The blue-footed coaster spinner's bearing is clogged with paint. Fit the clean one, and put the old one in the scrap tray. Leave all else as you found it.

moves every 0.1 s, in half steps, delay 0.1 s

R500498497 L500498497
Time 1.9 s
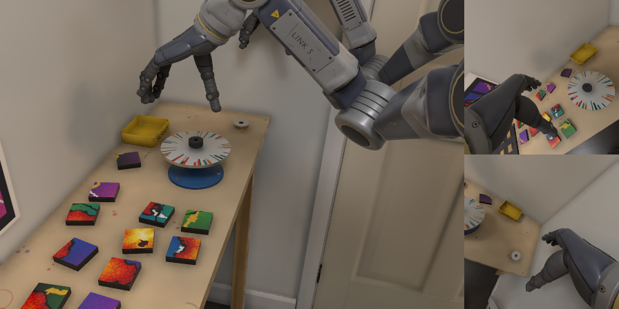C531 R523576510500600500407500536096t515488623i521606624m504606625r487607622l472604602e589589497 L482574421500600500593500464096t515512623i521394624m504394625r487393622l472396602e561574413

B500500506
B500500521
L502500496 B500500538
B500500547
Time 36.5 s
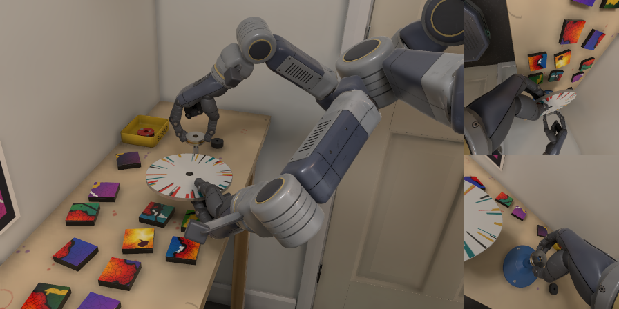C531 R484607451500600500401500514034t514520624i524569625m506570625r490543556l478542550e570599476 L490603397452494588503400494000t515461624i524447625m507447625r490457556l478458551e558556413

R502508499
R502510499
R502510499
R504510498t503521495
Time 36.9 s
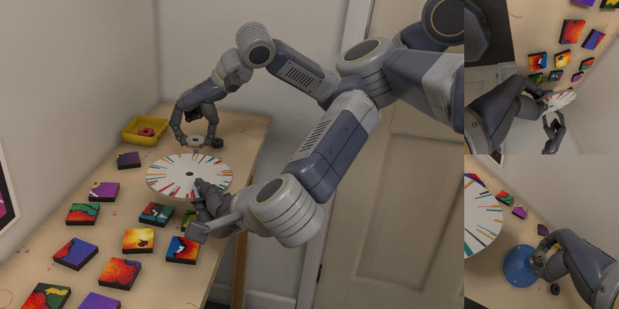C531 R484610451500600500401500514034t514520624i524569625m506570625r490543556l478542550e571600475 L490603397452494588503400494000t515461624i524447625m507447625r490457556l478458551e558556413

R504508498
R502498499
hold
hold
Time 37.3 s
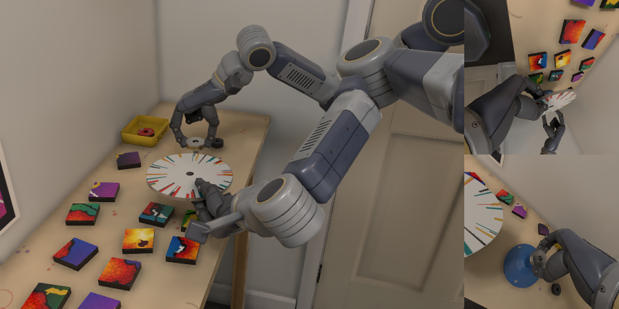C531 R484610451500600500401500514034t515521624i524569626m506570625r490543556l478542550e572600475 L491603397452494588503400494000t515461624i524447625m507447625r490457556l478458551e558556413

hold
hold
hold
R503498496t502519496m500491497
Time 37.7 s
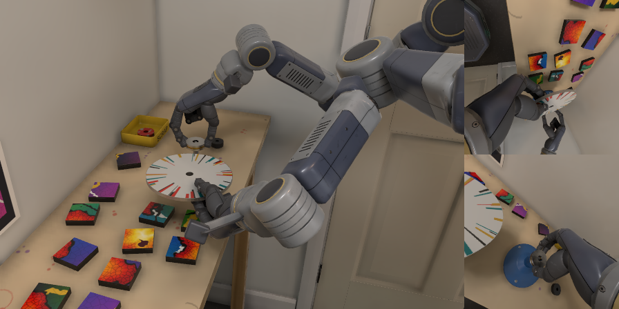C531 R484610451500600500401500514034t515521624i524569626m506570625r490543556l478542550e571600475 L490603397452494588503400494000t515461624i524447625m507447625r490457556l478458551e558556413

Rt501508499i500496499m500496499
Rt500499500i500501500m500501500
R502496499t500499500i500502500m500502500
R504490498t500498500i500503500m500503500
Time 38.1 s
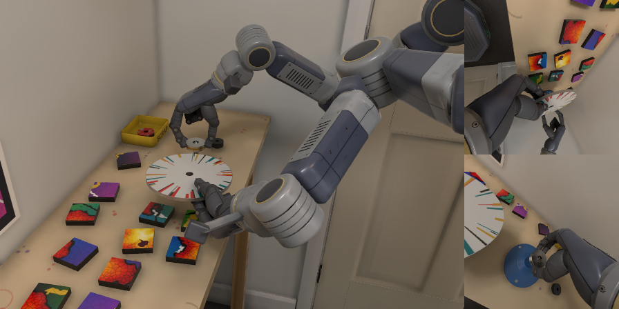C531 R484611451500600500401500514036t515519624i524570626m506570626r490543556l478542550e571600475 L490603397452494588503400494000t515461624i524447625m507447625r490457556l478458551e558556413

R504484498t500497500i500504500m500504500
R505480497t500494500i500508500m500508500r500499502l500499501
R505482497t500506500i500494500m500494500r501497510l501497509
R503488496t500514500i500489500m500487500
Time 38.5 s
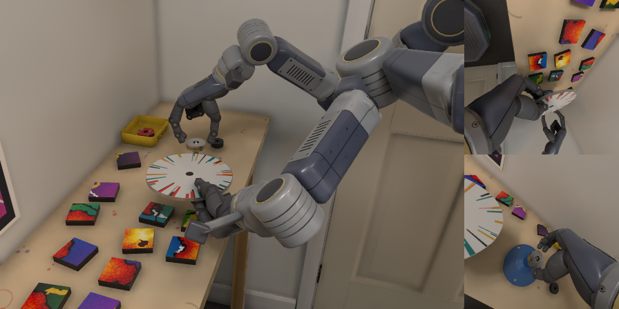C531 R485607451500600500401500514047t515515624i524577626m506577626r490542557l478541551e570599475 L490603397452494588503400494000t515461624i524447625m507447625r490457556l478458551e558556413

R501494497t500514500i500487500r500499507 Lt509454467i492526484
R502496499t500505500
Rt500504500
Rt500504499i499497499m500498499
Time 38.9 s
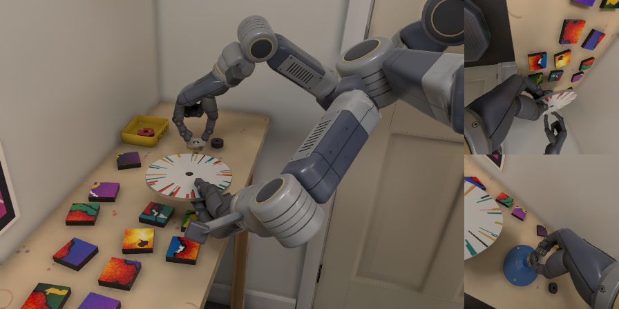C531 R485606451500600500401500514020t515528625i524563626m506563626r490540566l479539559e570599475 L490603397452494588503400494000t515461624i524448625m507447625r490457556l478458551e558556413

Rt500503500i499500500m500500499
Rt500501500i500501500
R501500497m500501500
R501512497
R504524498
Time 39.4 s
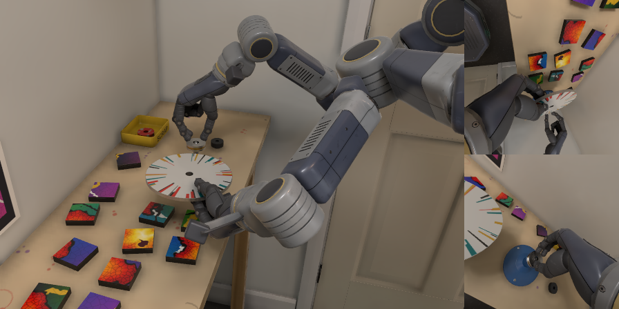C531 R485606451500600500401500514017t515531624i524563626m506563625r490540566l479539559e570599476 L490603397452494588503400494000t515461624i524448625m507447625r490457556l478458551e558556413

R504530498
R504538500
R503548501
R503556501m500501501
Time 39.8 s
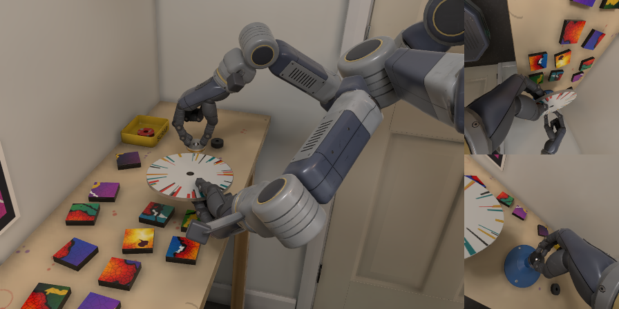C531 R485609451498600501401498514017t516530624i524563625m506563624r490540566l479539559e572600474 L491603397452494588503400494000t515461624i524448625m507447625r490457556l478458551e558556413

R503558501497502490500
R503552501496500487500t499501500i500501500m500502502
R505540502493500495500
R507540501493500504500i500502501
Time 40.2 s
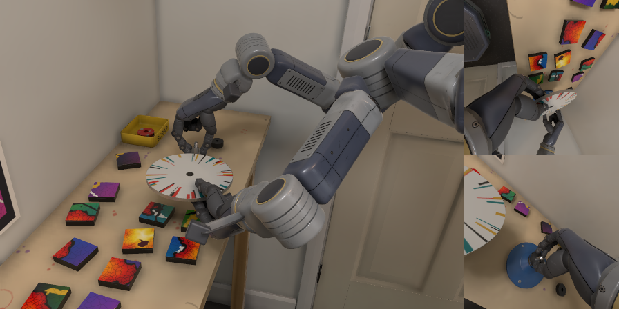C531 R484615451501600499401501514017t515529624i524562625m506562624r490540566l479539559e573601473 L491603397452494588503400494000t515461624i524448625m507447625r490457556l478458551e558556413

R506540499501500506500i500502501
R505540497509500504500m500502502
R502540499507502496500
R500540500502502490500i500499500
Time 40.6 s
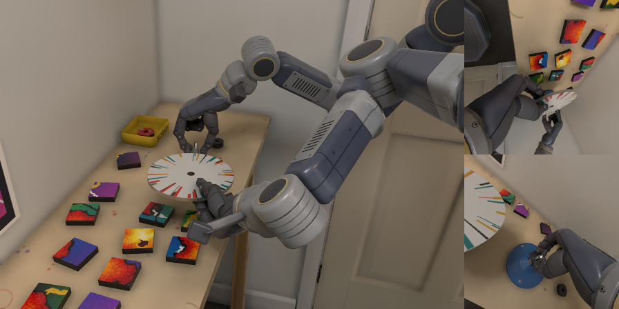C531 R485615451495600499401495514017t515531624i524564626m506564626r490540566l479539559e577603472 L491603397452494588503400494000t515461624i524448625m507447625r490457556l478458551e558556413

Rt499500501
hold
hold
R503522501t499497501i500504500m500506501
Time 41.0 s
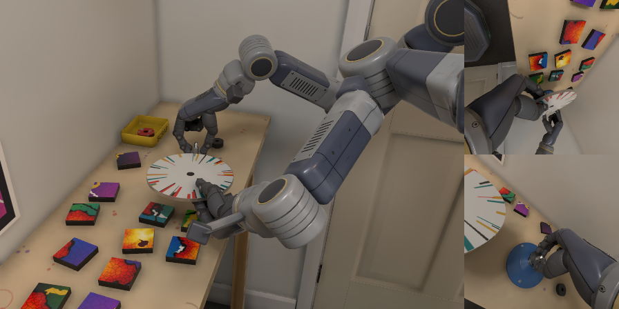C531 R485615451498600500401498515017t515530624i524563626m506563625r490540566l479539559e575602473 L491603397452494588503400494000t515461624i524448625m507447625r490457556l478458551e558556413

R503500501t499496501i500505500 L497500504
R503470501501500497500t499494501m500506501e482484513 L498500523
R504442504t499494501i500504500m500506501e472476521 L503498546500500500500
R516444528t500489500i500509500m500509500e488482521 L506496571499500498500
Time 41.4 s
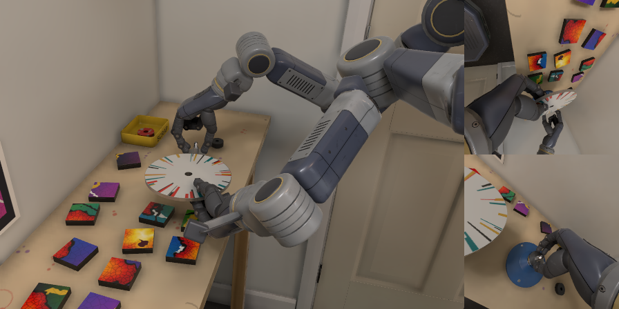C531 R485614451500600500401500515023t515529625i524567625m506567626r490540566l479539559e573601474 L490604398452494588503400495000t515461624i524448625m507447625r490457556l478458551e559555413

R524468553t501491499m500507499 L506498589
R528490573t501494499m500504499 L504498601501500497500
R530502583500498500500 L501500605500500496500
R530506586 L500502598498500496500
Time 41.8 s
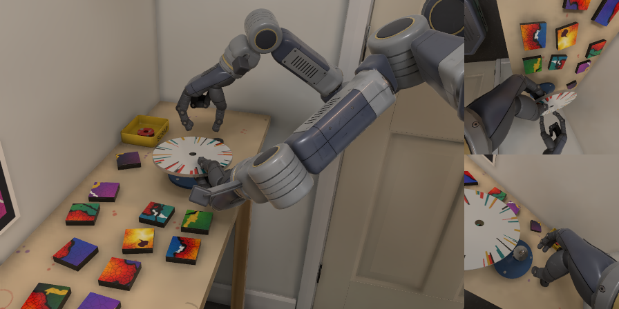C531 R489605462500600500401500515043t515518624i524576626m506576626r490540566l479539559e574600478 L491604418452495588501400495000t515461624i524448625m507447625r490457556l478458551e572547417

R530510581 L502500589498500496500
R524530562 L503498568
R515546539 L503498546
R508546516 L502498521
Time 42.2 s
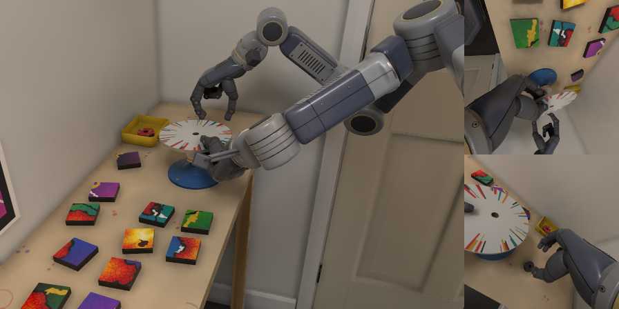C531 R495609479500600500401500514043t515518624i524576626m506576625r490540566l479539559e583603479 L491604438452498588498400497000t515461624i524448625m507447625r490457556l478458551e580541418

R503536501
R503520496 L501498497500500500500
hold
hold
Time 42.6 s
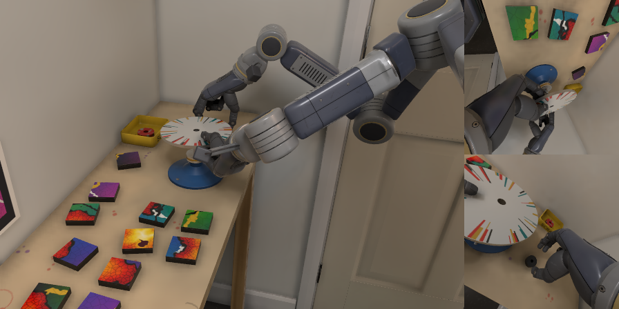C531 R495617482500600500401500514043t515518624i524576626m506576625r490540566l479539559e588605475 L490604441452498588498400497000t515461624i524448625m507447625r490457556l478458551e581541418

hold
R501512497e505500502 L501508497t510454467i492526485m497524484
R501524497 L501518497
R501530497 L501524497
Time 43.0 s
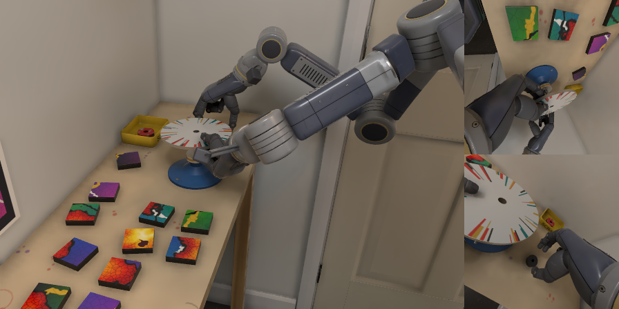C531 R496618482500600500401500514043t515518624i524576626m506576625r490540566l479539559e588605475 L490605441452499588498400497000t515461624i524448625m507447625r490457556l478458551e581541418

R504530498t500505500i500495500m500495500 L503524496
R504530498 L503524496
R501524497t500505500i500494500m500495500 L501522497
R501514497t500504500i500494500m500495500 L501522497
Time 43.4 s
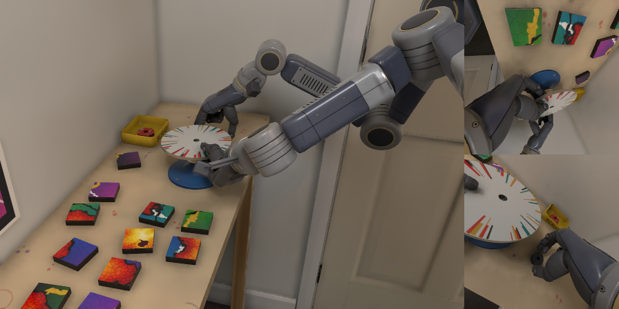C531 R496625482500600500401500514035t515522624i524572626m506572625r490540566l479539559e591607472 L490611441452498588498400497000t516461623i524447625m507447625r490457556l478458551e580545418

R501504497t500504500i500494500m500495500 L503522496
Rt500504500i500494500m500495500 L503514496
Rt500504500i500494500m500495500
Rt500499500i500499500m500494500
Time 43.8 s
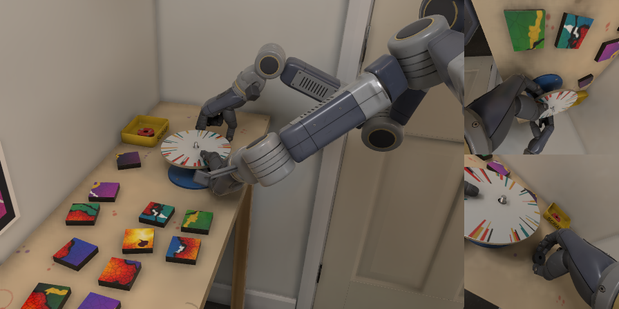C531 R495627481500600500401500514026t515525625i524566626m506566626r490540566l479539559e592608471 L490615441452498588498400497000t516461623i524447625m507447625r490457556l478458551e579548417

Rt500504499i500497499m500498499
Rt501513497i499494498m500496498r500500498l500500499
Rt502521494i499491497m500494496r500500497l501500497
Rt501516496i499493498m500494498
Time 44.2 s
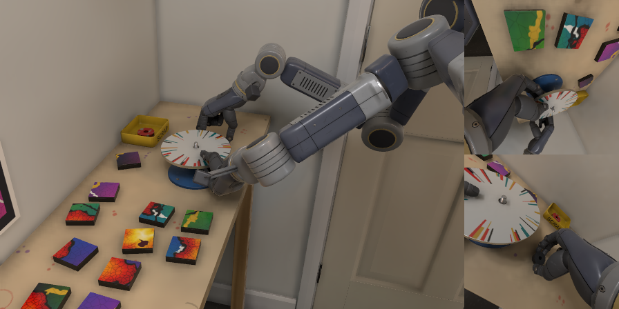C531 R496627481500600500401500514025t515525624i524564626m506565625r490540566l479539559e592608471 L490615441452498588498400497000t516461623i524447625m507447625r490457556l478458551e579548417

Ri499491498m500494498r500500497l501501497
R503494496m500493498r500500497l501500497 L503498496499500498500t507462478i494521489m498518489
R503478496t502515496 Lt502486495i498507497m499507497
R502458499t502516496r500500497l500500498 L504498494t500501500i500499500m500499500
